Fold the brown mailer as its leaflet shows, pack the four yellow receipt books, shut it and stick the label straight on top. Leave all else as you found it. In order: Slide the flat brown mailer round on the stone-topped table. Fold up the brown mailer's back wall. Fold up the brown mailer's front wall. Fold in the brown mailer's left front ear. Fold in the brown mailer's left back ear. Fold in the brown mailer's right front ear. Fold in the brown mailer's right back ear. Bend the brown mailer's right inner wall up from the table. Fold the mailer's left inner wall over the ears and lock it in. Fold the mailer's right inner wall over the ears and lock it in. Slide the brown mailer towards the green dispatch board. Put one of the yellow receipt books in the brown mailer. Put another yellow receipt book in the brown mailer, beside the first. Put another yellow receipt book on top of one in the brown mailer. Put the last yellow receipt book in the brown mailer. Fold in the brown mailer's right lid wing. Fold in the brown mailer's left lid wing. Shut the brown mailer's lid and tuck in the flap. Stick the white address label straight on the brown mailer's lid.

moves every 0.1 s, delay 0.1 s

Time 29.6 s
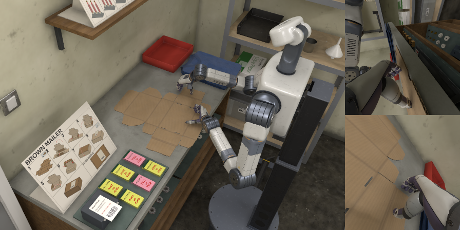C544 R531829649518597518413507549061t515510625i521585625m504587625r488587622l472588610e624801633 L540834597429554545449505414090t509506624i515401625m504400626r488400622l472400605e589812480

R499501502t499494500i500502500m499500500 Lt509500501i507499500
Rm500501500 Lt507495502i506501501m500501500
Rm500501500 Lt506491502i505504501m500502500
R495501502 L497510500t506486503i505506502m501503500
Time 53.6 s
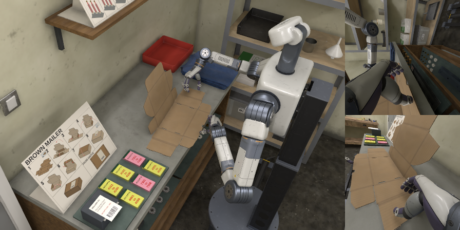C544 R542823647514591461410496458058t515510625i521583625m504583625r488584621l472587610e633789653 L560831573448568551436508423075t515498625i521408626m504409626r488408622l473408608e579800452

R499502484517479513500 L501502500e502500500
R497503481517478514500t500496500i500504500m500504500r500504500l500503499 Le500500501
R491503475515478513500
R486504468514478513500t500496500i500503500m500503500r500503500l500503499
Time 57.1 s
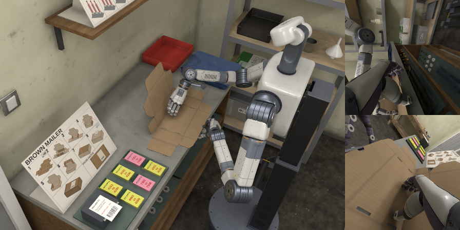C544 R517832608483598506462499407074t514501625i520589625m504590625r487593621l473591609e611792638 L557837575447568551436508423075t515498625i521408626m504409626r488408622l473408608e578800452

Rt501507500 L494488508
Rt501505500i501500500m500501500 L496486513
Rt501504500i501501500 L496486518
Rt501502500m500501500 L496489517t495498500
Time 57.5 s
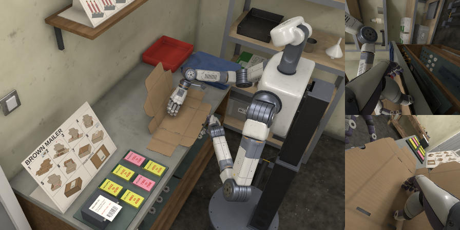C544 R517832608482598505463498407071t513503624i520588625m504590625r487593621l473591609e611792638 L557832577447568551437508423076t519500625i521408626m504409626r488408622l473408608e577801455

Rt502501500m500501500 Lt493497499
Ri501503501 Lt492497499
Rt502500501m500501500 Lt491497499
Lt490497500
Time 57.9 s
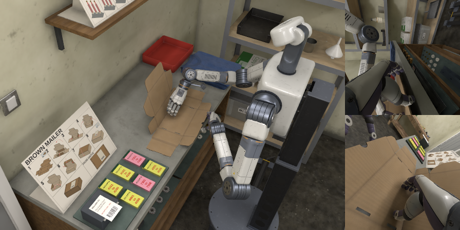C544 R517832608482598505463498407071t513504624i520588625m504591625r487593621l473591608e611792638 L557830580447568551437509423076t519499624i521408626m504409626r488408622l473408608e578803459

Rt502499500i501503500 Lt490497500
Lt490496500
hold
hold
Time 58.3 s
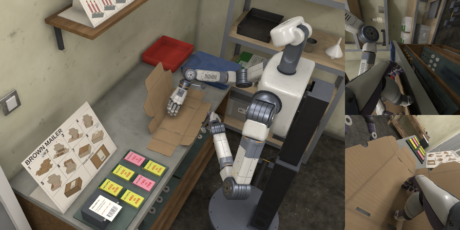C544 R517832608482598505463498407071t513503624i520588625m504591625r487593621l473591608e611792638 L557830580447568551437509423075t515498624i521408626m504409626r488408622l473408608e578803459

R501521504
L495499503
L490490505497502502500e493502508
L484479508494503503500e484504516
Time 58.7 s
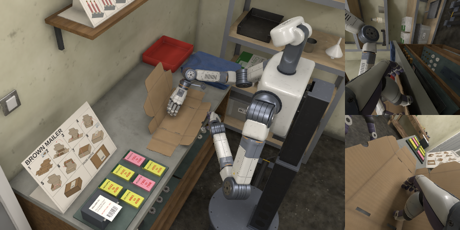C544 R517832608482598505463498407071t513503624i520588625m504591625r487593621l473591608e611792638 L557829580447568550436507423074t515498624i521408626m504409626r488408622l473408608e577804459

L475474511491505503500e469503524
L470478513490506501500e457500527
L465483514489507498500e451496529
L462488514489507496500
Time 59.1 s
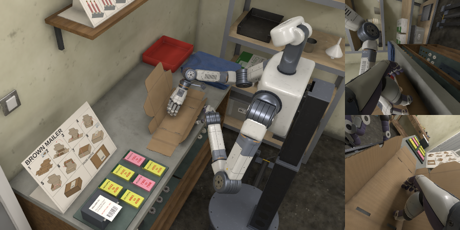C544 R517832608482598505463498407071t513504624i520588625m504591625r487593621l473591608e611792638 L548820584449573545431497427073t515497624i521408626m504409626r488408622l473408608e564804469

L461495515491506494500
L462502515492505493500t493501500
L465508513495504494500
L470513511497502496500t495503500
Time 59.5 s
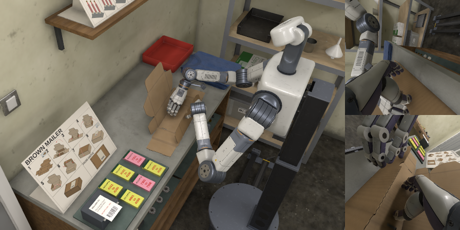C544 R517832608482598505463498407071t513504624i520588625m504591625r487593621l473591608e611792638 L536820589458581540426495432071t512494625i521408626m504409626r488408622l473408608e550800479

L476517508498501498500t497504499
L481519507t499505499
L485516505
L487515504t499506499
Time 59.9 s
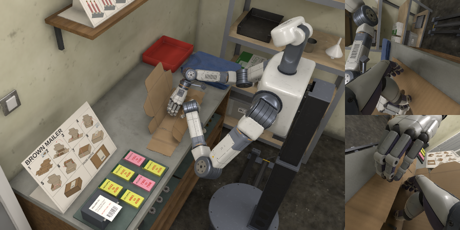C544 R518832608482598506462498407071t512504624i519589625m504591625r487593621l473591608e611792638 L532823591458582539426494432072t512495624i521408626m504409626r488408622l473408608e548799482

hold
Lt500507500
Lt500507500
Lt501508500
hold
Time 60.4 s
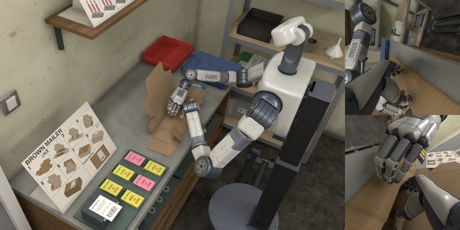C544 R517832608482598506462498407071t512504624i519589625m504591625r487593621l473591608e611792638 L531824592457582538427493432072t513496624i521408626m504409626r488408622l473408608e548799483

Lt502509500
Lt502509499
hold
Lt502510499
Lt503510499
hold
Lt503510499
hold
Lt503511500
hold
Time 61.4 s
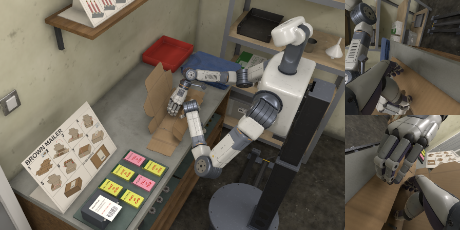C544 R517832608482598506462498407071t512504624i519589625m504591625r487593621l473591608e611792638 L531824592457582538427493432073t514497624i521408626m504409626r488408622l473408608e548799483

Lt504511499
Lt504512498
hold
Lt504512498
hold
Lt504512498
hold
Lt505511498
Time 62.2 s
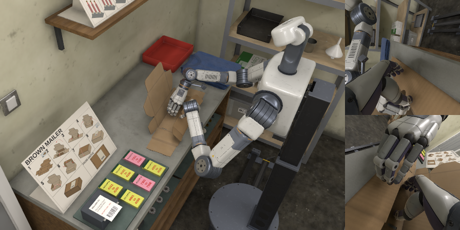C544 R517832608482598506462498407071t512504624i519589625m504591625r487593621l473591608e611792638 L531823592457582539426493433074t515497624i521408626m504409626r488408622l473408608e548799483

hold
Lt505510499
Lt505509499
Lt505508499
hold
Lt506506499
L494508498
L503498495
L515490491502500499500
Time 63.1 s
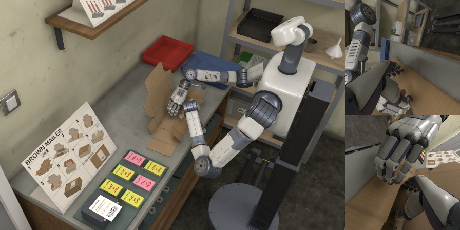C544 R517832608482598506462498407071t512504624i519589625m504591625r487593621l473591608e611792638 L531823592457582538426493433073t515497623i521408626m504409626r488408622l473408608e548799483

L530488488506498503500e523508479
L539493484508495504500t501501500e538512471
L541499480510490501500t499500500e551513465
L533502475509485495500t496496502r500502500l500501500
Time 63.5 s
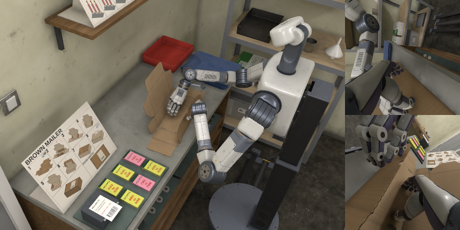C544 R517832608482598505463498407071t513504624i520588625m504591625r487593621l473591608e611792638 L541819587454578542429495430079t520503622i521408626m504409626r488408622l473408608e555802475

L517501469504482486500t496488502i500503500m500502499
L502499464499481478500t496495502i500501500m500501500r500504500l500501500
L492498463496481474500t499485501i500507501m500504500
L488499463495482473500t499501500i500499500m500500501r500503500l499499500
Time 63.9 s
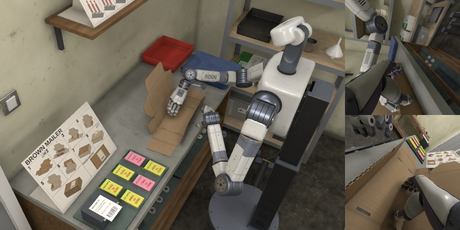C544 R517832608482598505463498407071t513504624i520588625m504591625r487593621l473591608e611792638 L550819574457583537447509416070t516495625i521410626m504410625r488410622l474412609e571803462

L485499464494483473500t500491500i500504500m500503500r500502500e502490481
L484499466494483474500t499502499i500498499r500502500e500490483
L484499467494483473500t500500499i500502499m500504499r500503500l500501500e499490484
L484500469494483473500t500501500i500503500m500505500r500504500l500503500
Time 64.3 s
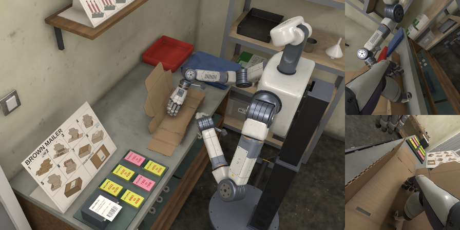C544 R517832608482598505463498407071t513504624i520588625m504591625r487593621l473591608e611792638 L547818559482596522473517405060t515488625i521413626m504413625r488413622l473412609e572799453

L484500472495482474500t500499500i500505500
L485502475496481475500t500490499i500505500m500502500r500503500l500503499
L488503481498479476500t500498500i500502500m500502500l500501500
L489504485500477478500t500497500i500503500m500502500r500503500l500503500
